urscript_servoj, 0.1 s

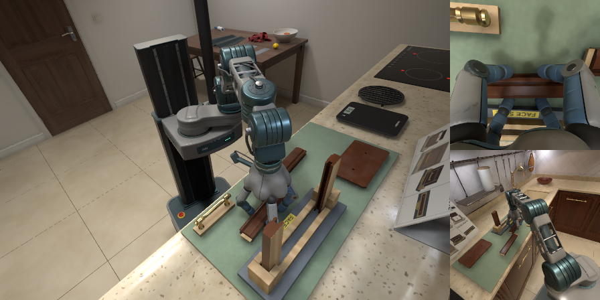R joints -61 82 43 60 -1 77 -83, 600 -28 976, 0 1 -100, 44 90 0, 60, tips 0 -39 157, 41 0 157, 0 39 158, -40 0 158. Torso joints 587. Base. Camera 899 -276 1500, -70 34 -63, 50 86 -9
servoj([-1.0641, 1.4321, 0.7482, 1.0491, -0.0245, 1.3485, -1.4572])
rq_move(160)
set_thumb([0.000, -0.039, 0.157])
set_index([0.041, 0.000, 0.157])
set_middle([0.000, 0.039, 0.158])
set_ring([-0.040, 0.000, 0.158])
set_torso([0.587])
set_base([0.000, 0.000, 0.0000])

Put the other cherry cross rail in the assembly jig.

rq_move(167)
set_thumb([0.000, -0.036, 0.157])
set_index([0.037, 0.000, 0.157])
set_middle([0.000, 0.035, 0.157])
set_ring([-0.035, 0.000, 0.157])
set_base([0.000, 0.000, -0.0001])
